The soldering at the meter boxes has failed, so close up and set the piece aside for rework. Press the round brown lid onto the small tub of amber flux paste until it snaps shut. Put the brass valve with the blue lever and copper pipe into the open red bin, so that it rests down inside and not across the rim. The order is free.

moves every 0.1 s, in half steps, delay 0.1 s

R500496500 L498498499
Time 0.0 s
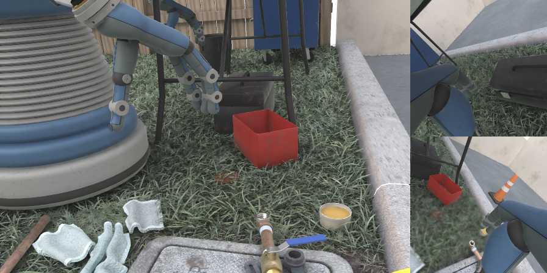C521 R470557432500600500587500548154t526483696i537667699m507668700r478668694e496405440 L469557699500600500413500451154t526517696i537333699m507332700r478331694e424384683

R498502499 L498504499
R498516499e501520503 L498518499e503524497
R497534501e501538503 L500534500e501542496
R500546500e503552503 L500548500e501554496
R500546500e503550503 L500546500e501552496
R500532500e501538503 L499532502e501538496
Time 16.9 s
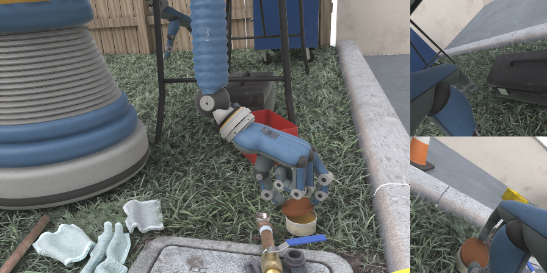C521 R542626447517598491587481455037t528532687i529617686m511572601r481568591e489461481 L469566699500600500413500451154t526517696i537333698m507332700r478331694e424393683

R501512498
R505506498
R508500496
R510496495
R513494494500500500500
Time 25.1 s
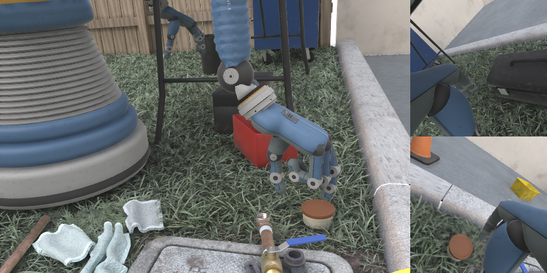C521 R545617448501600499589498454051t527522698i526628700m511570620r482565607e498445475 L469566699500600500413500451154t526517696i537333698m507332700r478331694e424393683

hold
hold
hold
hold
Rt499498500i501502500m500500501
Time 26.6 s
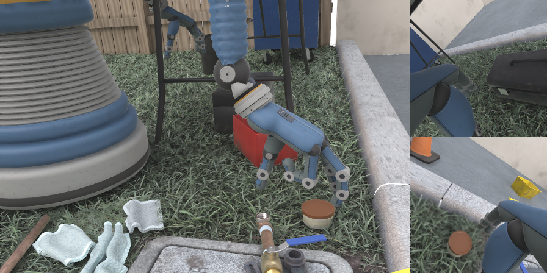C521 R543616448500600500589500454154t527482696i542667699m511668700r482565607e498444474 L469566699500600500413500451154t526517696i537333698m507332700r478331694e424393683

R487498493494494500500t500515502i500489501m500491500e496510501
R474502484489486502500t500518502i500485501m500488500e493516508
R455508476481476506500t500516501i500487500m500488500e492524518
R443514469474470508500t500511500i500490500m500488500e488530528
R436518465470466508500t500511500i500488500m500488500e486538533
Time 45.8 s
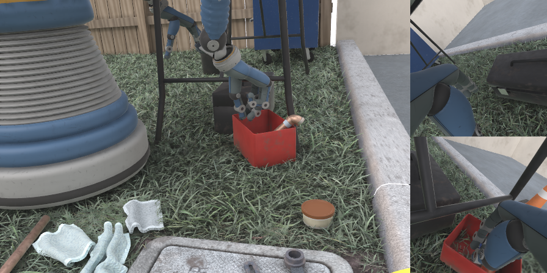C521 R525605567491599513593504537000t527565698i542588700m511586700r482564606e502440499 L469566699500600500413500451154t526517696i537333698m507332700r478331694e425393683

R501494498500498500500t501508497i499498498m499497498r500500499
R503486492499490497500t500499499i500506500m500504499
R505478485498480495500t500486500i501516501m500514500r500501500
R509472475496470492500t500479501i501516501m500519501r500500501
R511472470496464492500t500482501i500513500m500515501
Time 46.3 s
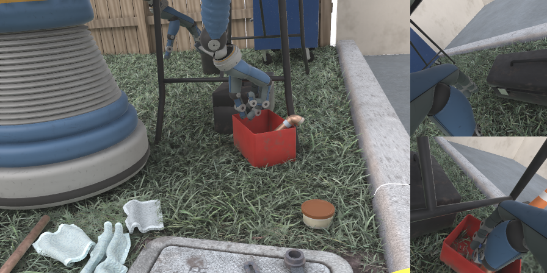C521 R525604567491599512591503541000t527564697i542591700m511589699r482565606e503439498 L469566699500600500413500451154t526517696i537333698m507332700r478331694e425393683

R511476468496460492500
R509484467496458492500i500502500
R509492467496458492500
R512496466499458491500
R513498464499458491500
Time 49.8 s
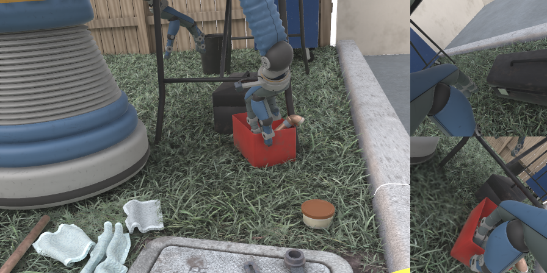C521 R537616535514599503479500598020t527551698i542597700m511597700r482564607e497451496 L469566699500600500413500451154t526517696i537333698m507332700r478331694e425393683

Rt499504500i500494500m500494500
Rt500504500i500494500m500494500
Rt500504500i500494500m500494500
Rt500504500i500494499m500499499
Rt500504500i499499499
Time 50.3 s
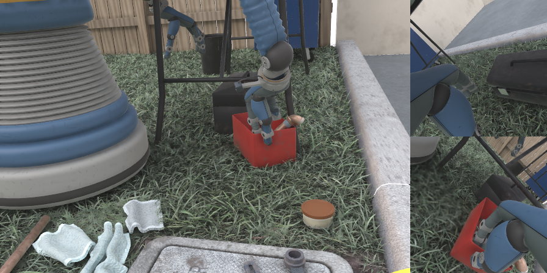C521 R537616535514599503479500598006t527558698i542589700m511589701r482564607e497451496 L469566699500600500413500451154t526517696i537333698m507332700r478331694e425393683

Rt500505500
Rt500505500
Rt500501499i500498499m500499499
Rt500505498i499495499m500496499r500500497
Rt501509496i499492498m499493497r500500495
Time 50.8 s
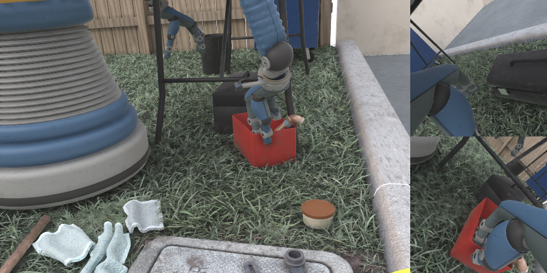C521 R537616535514599503480500598002t527562698i542589700m511590700r482564607e497451496 L469566699500600500413500451154t526517696i537333698m507332700r478331694e425393683

Rt501511496
Rr500500495
Rt501511497r500500495
R497494497
R497494490r500501496
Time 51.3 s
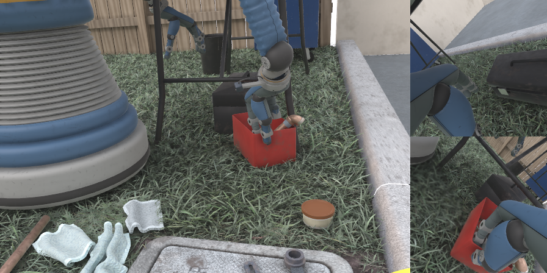C521 R537616535514599503480500598000t526563697i542587700m511589699r482565598e497451496 L469566699500600500413500451154t526517696i537333698m507332700r478331694e425393683

R497494480r500501496e494510487
R495494471e496510482
R495494466r500501496
R493494466
R493494466i498493497m500494497r500502497
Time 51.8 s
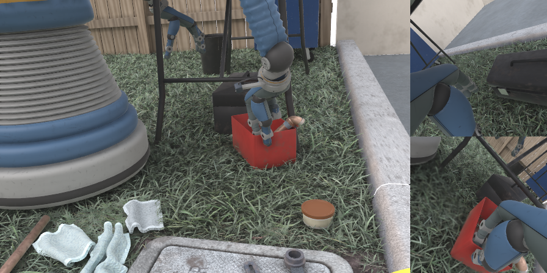C521 R536616531514599503480500598000t526563697i542587700m511589699r482566593e497451494 L469566699500600500413500451154t526517696i537333698m507332700r478331694e425393683

R493494466
R495492466r500502498
R496492475
hold
hold
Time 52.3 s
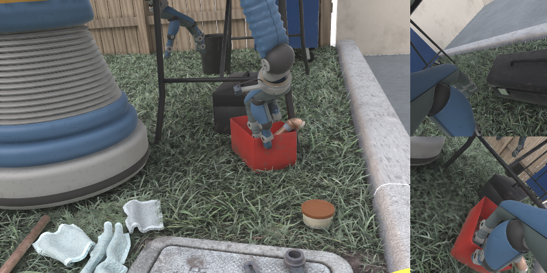C521 R535616525514599503479500598000t526563698i541587699m511589699r482569590e497450490 L469566699500600500413500451154t526517696i537333698m507332700r478331694e425393683

hold
Rt501508497i499495498m500495498
Rt500503499i500498499m500498499
Rt500499500i500501500m500501500
Rt500498500i500502500m500502500
Rt500497500i500503500m500503500
Rt500496500i500504500m500504500
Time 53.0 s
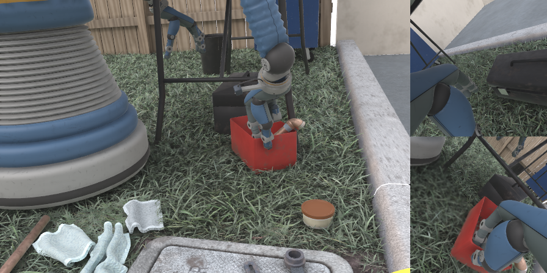C521 R535616525514599503480500598004t526560697i542589700m511592700r482569590e497450490 L469566699500600500413500451154t526517696i537333698m507332700r478331694e425393683

R498496499t500489500i500512500m500511500r500498507
Rt500481500i500518500m500518500r500496510
Rt500477500i499519500m500522500r500496511
Ri500517500m500515500r500499509
Rt500490500i500510500r500500507
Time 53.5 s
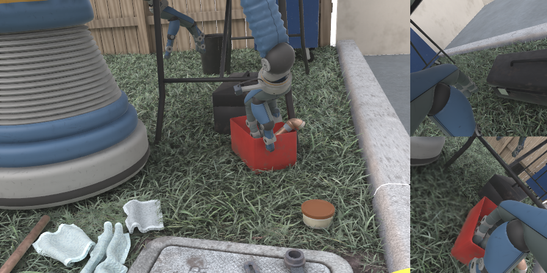C521 R535616525514599503479500598046t526539698i541609700m511613700r482564600e497450490 L469566699500600500413500451154t526517696i537333698m507332700r478331694e425393683

hold
hold
Rr500500501
R498492499
R498476499
R498454499
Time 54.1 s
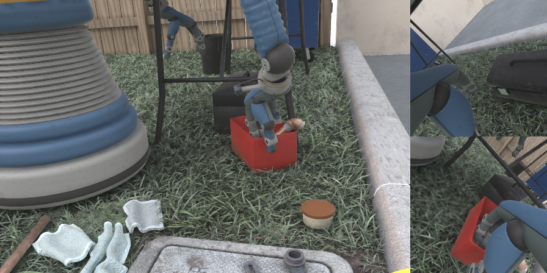C521 R535616525514599503479500598058t526533698i542617700m512617700r482565606e497450490 L469566699500600500413500451154t526517696i537333698m507332700r478331694e425393683

R500432500
R502420501e534422480
R513420507500506500500
R529424514500516500500
R545440524501524498500
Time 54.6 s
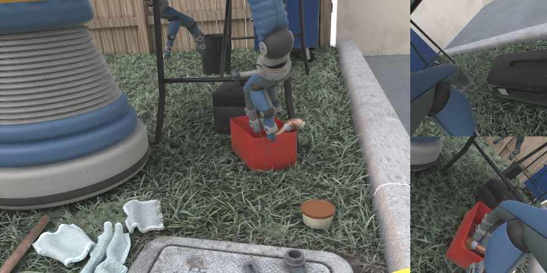C521 R536605525515599502480501598058t526533698i542617700m512617700r482565606e504436485 L469566699500600500413500451154t526517696i537333698m507332700r478331694e424393683

R558456533501532498500
R564470535501534496500
R568476536502536494500
R567476538500536494500e498506493
R565476538501536492500e497508490
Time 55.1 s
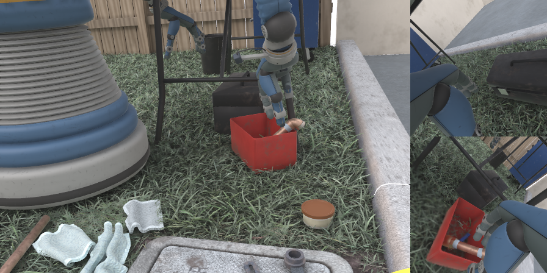C521 R547597531517599499500501600058t526533698i542617700m511617700r482565606e506429483 L469566699500600500413500451154t526517696i537333698m507332700r478331694e424393683

R558478533500532494500e495510490
R546482527502526494500e494514492
R529486514e495514496
R514492507501508496500e496514501
Re496512505
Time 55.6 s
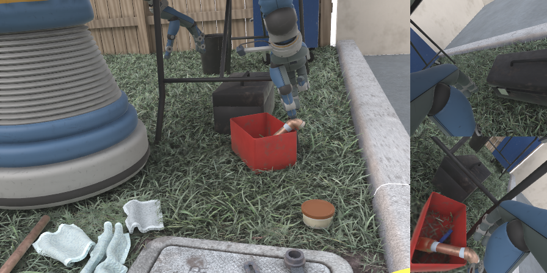C521 R558594537519598495521501598058t526533698i542617700m511617700r482565606e506429480 L469566699500600500413500451154t526517696i537333698m507332700r478331694e425393683

R499496502
hold
hold
hold
hold
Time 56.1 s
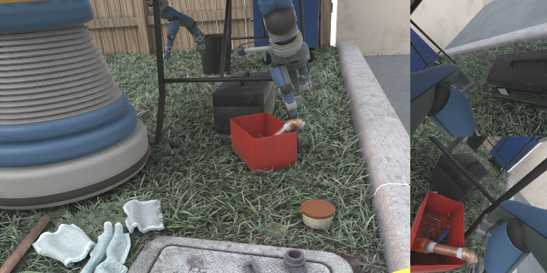C521 R559593537520598495522500598058t526533698i542617700m511617700r482565606e505429479 L469566699500600500413500451154t526517696i537333698m507332700r478331694e425393683

hold
R496496501
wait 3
R493516502501502503500t500503500i500497500m500497500
R489536502502502507500t501504500i500499500m500498500
R487552502501502509500t501514498i499494499m499493498r500500496
R488556504502500507500t500502500i500499500m500498500r500499500
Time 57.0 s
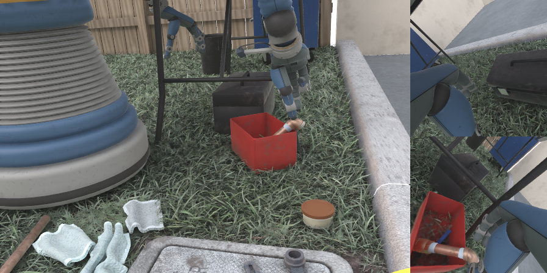C521 R558596537518598496523500597054t526535698i542615699m511615700r482565606e505431482 L469566699500600500413500451154t526517696i537333698m507332700r478331694e425393683

R492552504t501511498i500494499m500493498r500500497
R495546502t500494501i501501501m500502501r500500502
R497530501
hold
Rr500500501
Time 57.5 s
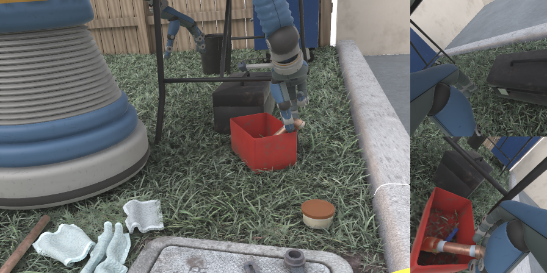C521 R557606538514599497522500597047t527539697i542612699m511612699r482565605e501442491 L469566699500600500413500451154t526517696i537333698m507332700r478331694e425393683

Ri500503500
hold
Ri500504501
Rt500504500i500499501m500496500
Ri500498501m500495500
Rt500504500i500497500
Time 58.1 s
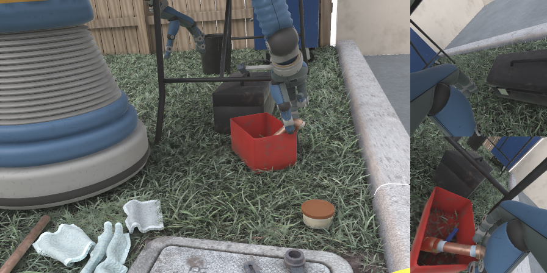C521 R557607538515599498522499598049t527537698i542611699m511613699r482565606e501443491 L469566699500600500413500451154t526517696i537333698m507332700r478331694e425393683

Rt500503500i500496500m500495500
Rt500503500i500496500m500495500
Rt499503500m500495500
Rt499503500i500496500m500495500
R496502494t500503500i500496500m500501500
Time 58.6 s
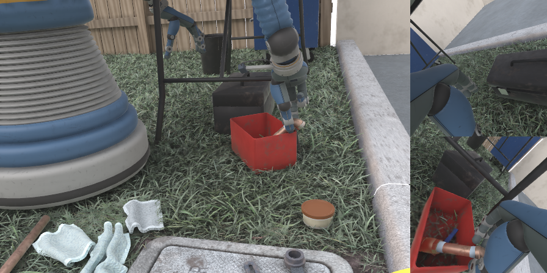C521 R557606539515599498522499597037t527543698i542606699m511604700r482565606e501443491 L469566699500600500413500451154t526517696i537333698m507332700r478331694e424393683

Rt500503500i500496500m500501500
Rt500504500i500496500
Ri500496500
Rt500499500i500496500
Ri500496500
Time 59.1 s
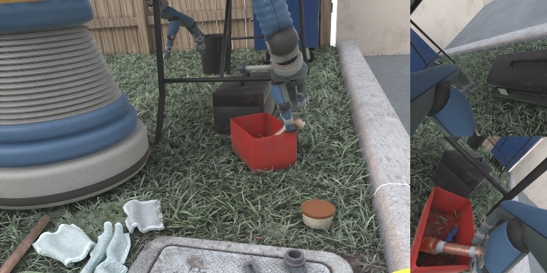C521 R557607538515599498522499597032t526546698i542602700m511605700r482565606e501443491 L469566699500600500413500451154t526517696i537333698m507332700r478331694e425393683

Ri500495500
Rt501507499i499498499m500496499r500500499
Rt502520495i498492497m500490496r500501496
Rt503532490i498487495m499485494r500500495
Rt503532489i498484494m499484493r500500495
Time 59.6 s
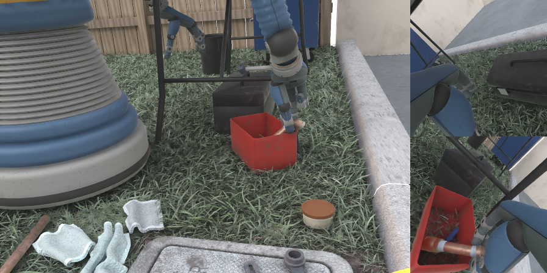C521 R557607538515599497523500597027t526548697i541599699m511604699r482565605e501443491 L469566699500600500413500451154t526517696i537333698m507332700r478331694e425393683

Rt503532490i498484495r500500495
Rm499485494r500501495
Rr500501496
Rr500501496
Rr500501496
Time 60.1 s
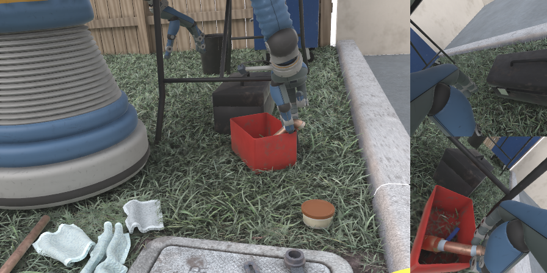C521 R557608537515599496523500597025t526550697i542598699m511603699r482566597e501443491 L469566699500600500413500451154t526517696i537333698m507332700r478331694e425393683

hold
Rr500501496
R497492501
R490484503r500502498
R481474506
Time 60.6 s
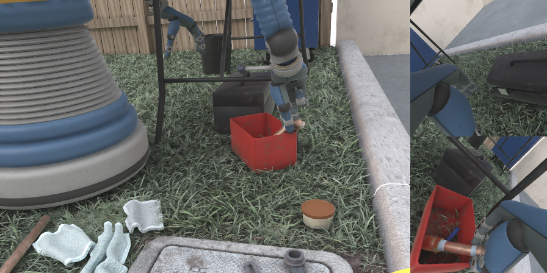C521 R557607538515599496523500597025t526550697i542598699m511603699r482567591e501443491 L469566699500600500413500451154t526517696i537333698m507332700r478331694e425393683

R472466507
R465462509
R461462508e509470461
R456458510
R452458511
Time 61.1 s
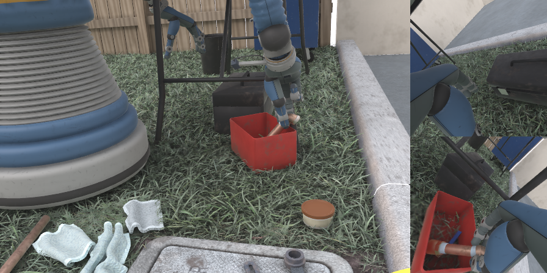C521 R552602539516599496523500597024t526550697i542598699m510603699r482569590e503436482 L469566699500600500413500451154t526517696i537333698m507332700r478331694e424393683

R447458511
R445460512502500501500
R440462515501500498500
R439466517501500496500
R436470518502500494500e512476508
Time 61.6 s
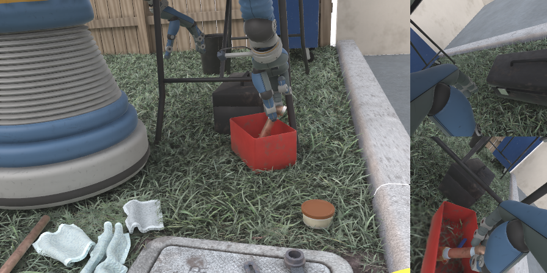C521 R543597541516599495523501597022t527552697i542596699m510603699r482569590e503432472 L469566699500600500413500451154t526517696i537333698m507332700r478331694e424393683

R436472518500500494500
R434474519498500493500
R440468515496500494500t500529489
R450460510496498494500
R466444505
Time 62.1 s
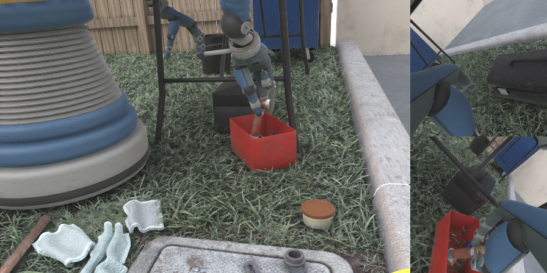C521 R532593544523597496523499597021t528552697i542596699m510602698r482569590e506425477 L469566699500600500413500451154t526517696i537333698m507332700r478331694e424393683

R480432503
R490424503
R495420502
R497416501499500504500
R497414501499502504500e507436486
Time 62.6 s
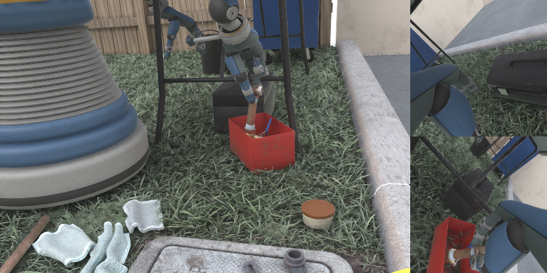C521 R528581544525597495523499597021t528552697i542596699m510602698r482569590e509414478 L469566699500600500413500451154t526517696i537333698m507332700r478331694e425393683

R497420501501510503500e506440494
R495430502502520501500e505454504
R493448502503530499500t499528490
R491464501503538499500
R494476500501542498500
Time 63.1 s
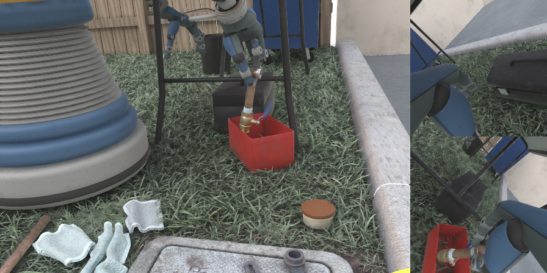C521 R527568545524597494531498595021t528552697i542596699m510603698r482569590e510402476 L469566699500600500413500451154t526517696i537333698m507332700r478331694e424393683

R492484499501542498500
R492484499501542496500
R492486499502542494500
R492486499502542494500
R492486499502542494500
